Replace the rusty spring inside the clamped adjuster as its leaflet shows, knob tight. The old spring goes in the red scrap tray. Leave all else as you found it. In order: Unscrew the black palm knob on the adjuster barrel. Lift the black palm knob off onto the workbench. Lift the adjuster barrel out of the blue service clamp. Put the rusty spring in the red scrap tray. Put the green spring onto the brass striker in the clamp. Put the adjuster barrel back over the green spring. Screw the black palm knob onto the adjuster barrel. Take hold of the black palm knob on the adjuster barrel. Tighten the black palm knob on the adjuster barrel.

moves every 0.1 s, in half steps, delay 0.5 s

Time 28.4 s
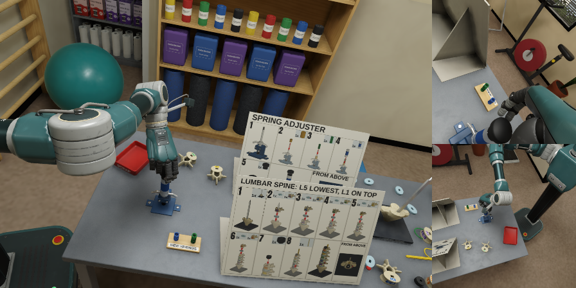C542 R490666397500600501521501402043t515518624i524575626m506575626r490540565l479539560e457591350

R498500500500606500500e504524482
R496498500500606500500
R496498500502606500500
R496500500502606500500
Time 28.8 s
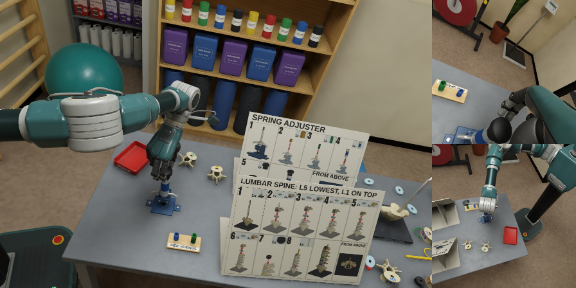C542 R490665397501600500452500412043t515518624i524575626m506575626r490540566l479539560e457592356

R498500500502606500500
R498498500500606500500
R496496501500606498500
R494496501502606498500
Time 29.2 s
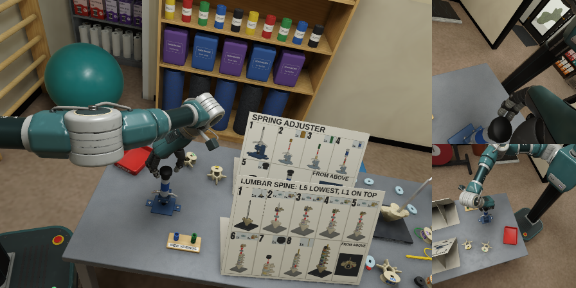C542 R490665397501600499401500483043t515518624i524575626m506575626r490540566l479539560e458598348

R496496501502604498500
R496498501502592498500
R496498503502572498500e469472454
R496498503502540498500
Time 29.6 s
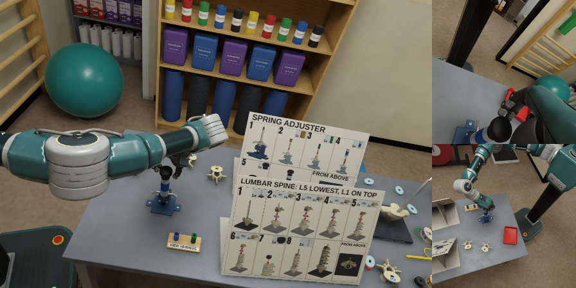C542 R490665396500600499420500560043t515518624i524575626m506575626r490540566l479539560e454597329

hold
hold
R496500500
hold
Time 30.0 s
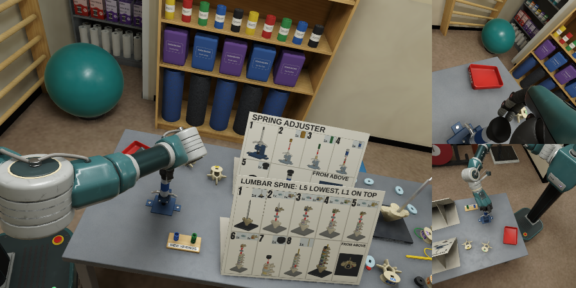C542 R490665396499600500480500598043t515518624i524575626m506575626r490540566l479539560e446592314

hold
hold
R496500501
hold
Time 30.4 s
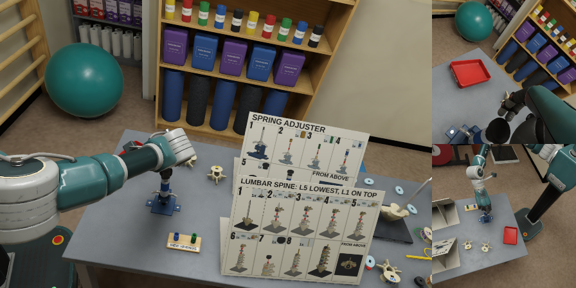C542 R490665397500600500491500600043t515518624i524575626m506575626r490540566l479539560e446591313

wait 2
R498498502500504500500t500505500i500494500m500495500
hold
Rt500505500i500494500m500495500
R498500500498502500500t500504500i500494500m500495500
Rt500501500i500498500m500499500
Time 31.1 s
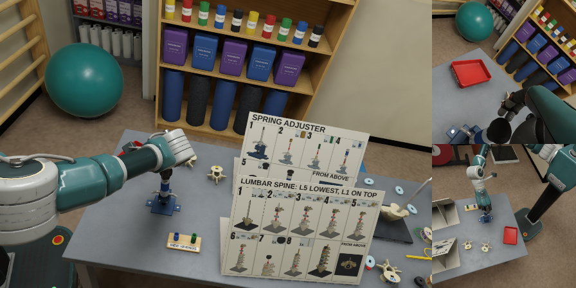C542 R489665396500600500491500600043t515518624i524575626m506575626r490540566l479539560e445591313

R498500502500496500500t501516496i499491497m500492497r500500499l500501499
R498500500500470500500t503532489i498484495m500485494r500500497l500500497
R498498500500442498500t504542481i497478492m499480490
R498498500498418498500t504540482m499480491r500500497l501500497
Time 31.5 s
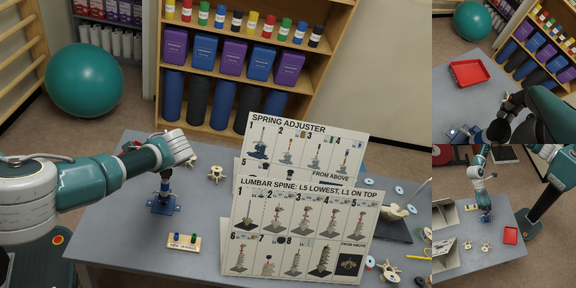C542 R489665396500600500493500600033t515522625i524569626m506570626r490540566l479539560e445591313

R498498500498402500500t504540482i496477492m499478491r500500497
R498496502498394500500i496476492r500500497l501501498
R498496502500392500500r500500497l500500498
R498496502498392500500e527508604
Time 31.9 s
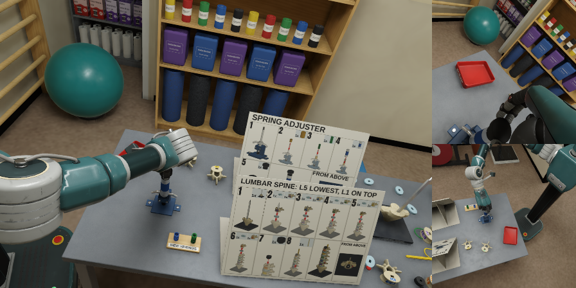C542 R489665396500600500471500596029t516525624i525568625m506569625r490540563l479539557e448594316

R498496502498392500500r500501497l500500498
R498496502498392498500
R498496500498392498500
R498496500498392498500t503541482r499501499l500501499e501482557
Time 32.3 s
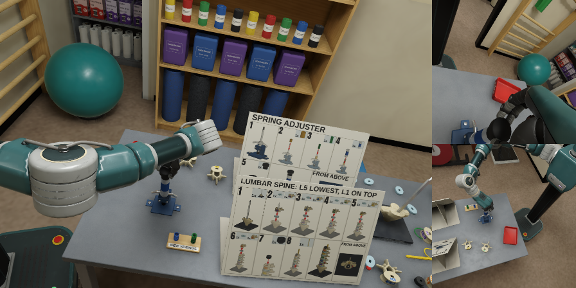C542 R489665396500600501413500548028t516525624i523568626m505568625r490540560l479540555e455599333

R498496502498392498500
R498496502498392498500
R498496502498392498500m501480491r500501499l500501499
R498496502500394498500
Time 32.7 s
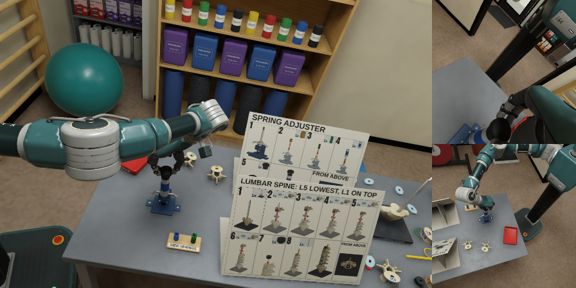C542 R489665397500600501405500470028t516525624i523568626m505568625r490541557l479540553e458599351

R498496502500394500500e492464481
R498496502500394500500
R498496504500394498500
R498496504500394498500
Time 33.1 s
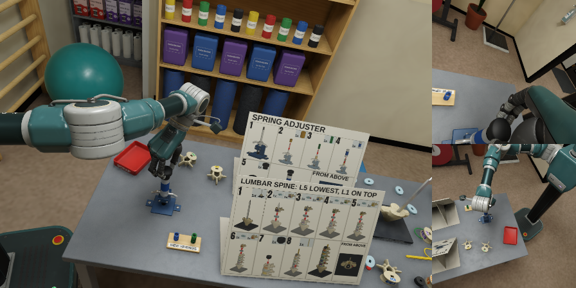C542 R489665397500600500457500410028t516525624i523568626m505568625r490542557l478541552e457593355

R498496504500392498500
R496494503500392498500
R496494503500394500500e474486416
R496494503500394500500t502541482r500501500
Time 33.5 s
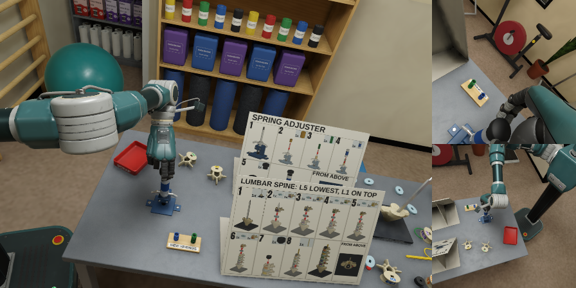C542 R489665397500600500535500406028t516525624i524568626m507568625r490542556l478541551e455586348

R494494503500394498500e467526395
R494494501500396498500
R496494501500398498500
R496494501502410498500e470530436
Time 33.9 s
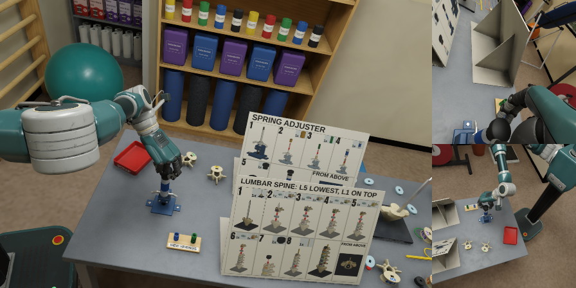C542 R490665396500600500592500461028t516525624i524568626m507568625r490542556l478541551e451582332

R496494501502426500500
R498494502502456500500
hold
Rt506541481m498478490
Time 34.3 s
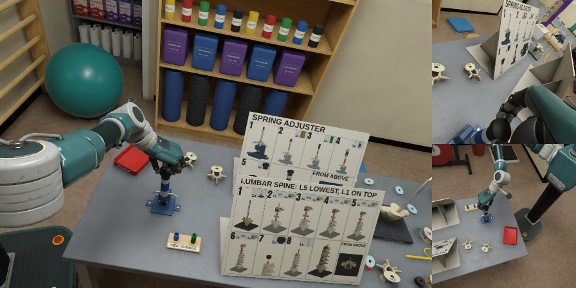C542 R489665397500600499592500539028t514525624i524568626m507569625r490543556l478541551e444587312

hold
Rt505533488i498482494m499482493
R498496502500500500500t502514497i499493498m501493498
R498498502t500499500i500501500m501500500
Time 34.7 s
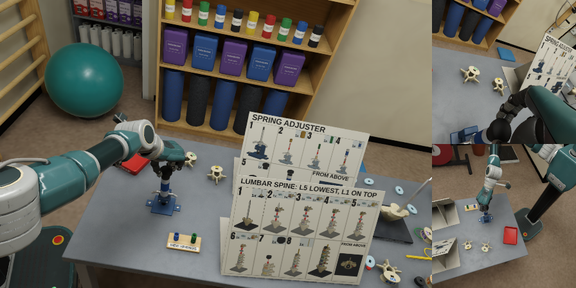C542 R489665397501600500573500569028t513525624i524567626m507569626r490543556l478541551e441589307

R496500501m501501500
R496500501500504500500t500499500i500502500m501502500
R496502500500526502500t500499500i500502500m500502500
R496502500500554502500t500496500i499505500m500505500r500500501l500500501
R498500502498582500500t501494500i499506500m499507499r500498503l500500503e525522529
R500500502498598500500t501496499m500505499r500497504l500499503
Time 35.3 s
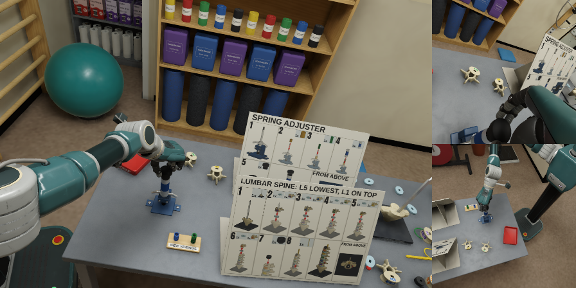C542 R489665397500600500573500568032t514523625i524569626m506570626r490543556l478541551e441590307

R500500502500606500500t501499500i500501500m500500499r500500504l501498505
R500500504500608500500t501501500m500497500r500499504l501499503
R498500502498608502500r500500502l500500503
R496502500498608502500r500500502l500500502e531492595
